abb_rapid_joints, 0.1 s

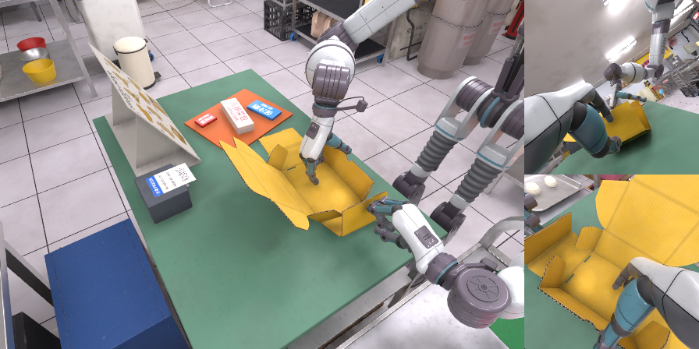R joints 40 35 -43 111 42 -89 50, 563 -90 42, -38 16 -91, 92 7 -38, 82, tips 20 -21 149, 21 108 155, 8 55 89. L joints 42 46 -48 84 143 -63 -98, 604 134 84, 1 -74 -67, -1 67 -74, 19, tips 22 -30 152, 23 -85 154, 9 -54 91. Torso joints 552. Base. Camera 1068 398 731, -35 -60 -72, -86 52 -1
T_ROB_R: MoveAbsJ [40.4,34.9,-43.4,110.8,42.5,-89.0,49.7], vmax, fine, tool0;
T_ROB_R: g_MoveTo 82.3;
T_ROB_R: Set_thumb [20.3,-21.2,149.1];
T_ROB_R: Set_index [21.5,108.5,155.2];
T_ROB_R: Set_middle [8.3,54.6,89.2];
T_ROB_L: MoveAbsJ [42.3,46.1,-47.6,83.6,143.3,-62.9,-97.9], vmax, fine, tool0;
T_ROB_L: g_MoveTo 19.4;
T_ROB_L: Set_thumb [21.8,-29.8,152.4];
T_ROB_L: Set_index [22.7,-84.9,154.1];
T_ROB_L: Set_middle [8.6,-54.3,91.3];
Set_torso [552.4];
Set_base [0.0,0.0,0.0];

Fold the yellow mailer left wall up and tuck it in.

T_ROB_R: MoveAbsJ [40.5,34.3,-43.9,109.0,43.3,-89.6,49.4], vmax, fine, tool0;
T_ROB_R: g_MoveTo 67.5;
T_ROB_R: Set_thumb [21.9,-7.7,153.9];
T_ROB_R: Set_index [21.9,111.0,155.4];
T_ROB_R: Set_middle [8.3,54.5,89.1];
T_ROB_L: MoveAbsJ [40.5,42.6,-44.5,83.5,142.9,-63.0,-97.9], vmax, fine, tool0;
T_ROB_L: g_MoveTo 2.8;
T_ROB_L: Set_thumb [22.8,-45.3,148.9];
T_ROB_L: Set_index [24.7,-70.4,150.5];
T_ROB_L: Set_middle [8.6,-54.3,88.9];
Set_torso [549.8];
Set_base [0.2,-0.1,0.0];
